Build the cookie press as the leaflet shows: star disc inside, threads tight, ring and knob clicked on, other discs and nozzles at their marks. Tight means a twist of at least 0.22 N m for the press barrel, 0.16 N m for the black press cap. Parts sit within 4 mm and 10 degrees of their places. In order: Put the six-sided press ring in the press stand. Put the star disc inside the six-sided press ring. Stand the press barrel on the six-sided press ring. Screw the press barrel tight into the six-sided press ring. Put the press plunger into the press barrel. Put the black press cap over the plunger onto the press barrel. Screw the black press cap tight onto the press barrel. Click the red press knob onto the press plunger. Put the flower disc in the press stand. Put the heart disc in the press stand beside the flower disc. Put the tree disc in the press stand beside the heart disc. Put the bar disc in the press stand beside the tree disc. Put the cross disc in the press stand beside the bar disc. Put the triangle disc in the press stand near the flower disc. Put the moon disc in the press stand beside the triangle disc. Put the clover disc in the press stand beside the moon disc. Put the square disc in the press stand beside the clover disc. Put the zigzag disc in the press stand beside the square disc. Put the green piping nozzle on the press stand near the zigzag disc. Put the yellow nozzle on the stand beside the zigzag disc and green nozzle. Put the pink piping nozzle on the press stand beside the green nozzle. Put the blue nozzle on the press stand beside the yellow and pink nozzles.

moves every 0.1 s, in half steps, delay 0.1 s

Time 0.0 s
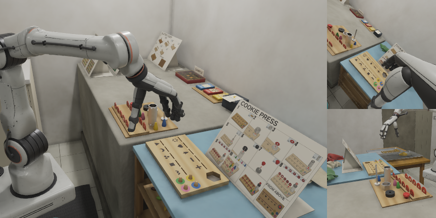C526 R497606446500600499576501565136t521485675i530648677m506649678r482650673l460647646e379555456

hold
B502496500
B509486500
R502500499 B517474500
B524463500
B529455500
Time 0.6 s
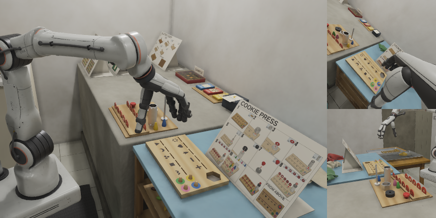C526 R508605442500600499576500565136t521484675i530648677m506649678r482650673l460647646e390555453

B530452500
B530453500
B526459500
B521468500
B513480500
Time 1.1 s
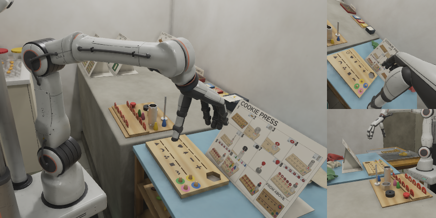C526 R535606434499600500576501565136t521484675i530648677m506649678r482650673l460647646e417555445

hold
hold
B500500500
R500500500500500500500
Ri501500500m501500500r500485502l500497502
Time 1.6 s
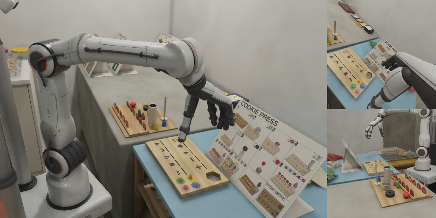C526 R537605433499600500576501565136t521484675i530648677m506649678r482650673l460647646e419555444

R500500500i503500500m502500500r501441491l502469509
Ri503500500m503500500r502417458l509424494
Rr503431425l510414454
Rr502470435l506447436
Ri501500500r501494467l501487452
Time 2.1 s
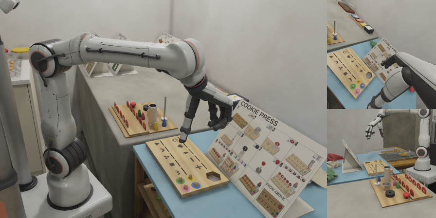C526 R537606433499600500576501565136t521484675i533648677m509649678r485557603l470553607e419555444

Rr501500492l499502479
Ri500498501r501500497l501501493
R497490508500498500500t500506501i500491501m500494500l501500496
R495476518500496500500t500511502i500486501m500488500
R487476543500490500500t500512501i500488500m500488500
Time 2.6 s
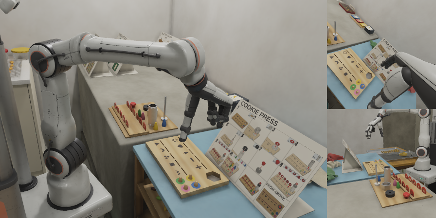C526 R537603435499600500575501566129t522490677i533638679m509643678r486557594l469555585e419555444

R478488573500484500500t500512500i500490499m500488500
R473496596500480500500t500510500i500489500m500488500
R469500602500478500500t500511500i500488500m500488500
R470500604502476499500t500512500i500487500m500488500
R470500604503476501500t500510500i500489500m500488500
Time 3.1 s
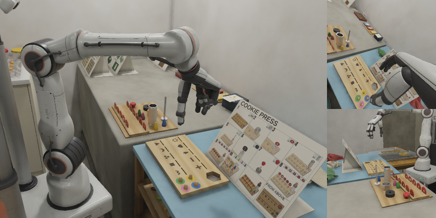C526 R530602460500600498562502579091t522509677i533619678m509623678r486557594l469555585e412555445

R470500604503476501500t500510500i500495500m500489500
R469500606503476501500t500508500i500497500m500495500
R469498606503476501500t500503500m500497500
R471498605504476500500t500503500
R470500604504476500500i500498500m500497500l501501499
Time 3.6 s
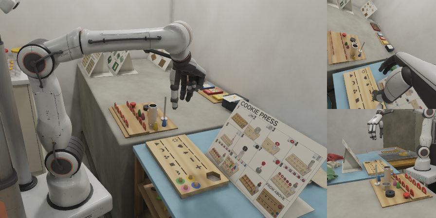C526 R521602489499600498542502591072t522519677i533613678m509613678r486557594l469555585e412555442

R470500604504476500500t500510499i500494500m500494499r500501497l501501497
R469500606504476500500t500502500i500499500m500499500r499500500l501500500
R471500605503476501500t500499500i500502500m500502500l500500501
R472500603503478501500r500500502
R471500605504478500500
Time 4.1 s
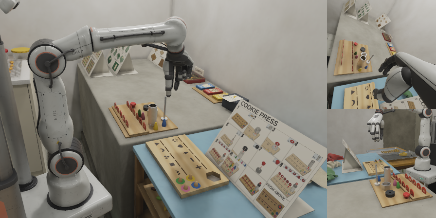C526 R513602517499600497521503598068t521522677i533612678m509612678r486557594l470556585e419555443

R470498604504476500500t500499500
R470498604504476500500
R471500605504476500500
R471500605504476500500
R472500603504478500500
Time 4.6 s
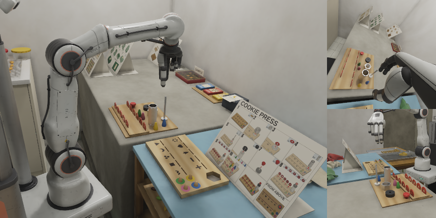C526 R505602546500600498498502600070t521521677i533612678m509612678r486557594l470556585e431556452

R472500603504478500500
R472500603503476501500
R472500603503476501500
R472510603504478500500
R472524598504478500500
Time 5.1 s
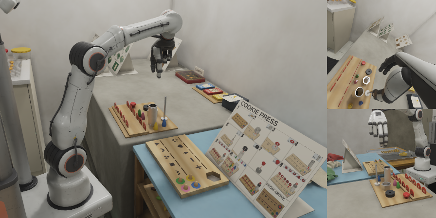C526 R497603575500600498476502597070t521521677i533612678m509612678r486557594l470556585e443562469

R479552571503484501500
R490584535503492501500
R498602510
R502606499
R503606497504500500500
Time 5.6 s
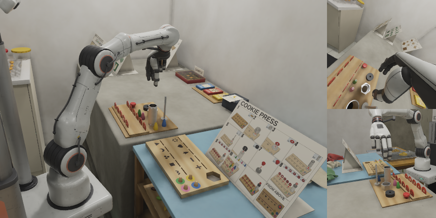C526 R494625585500600498468502595070t521521677i533612678m509612678r486557594l470556585e446565475

R503608497
R503606497
R500602496
R500584496
R500560496
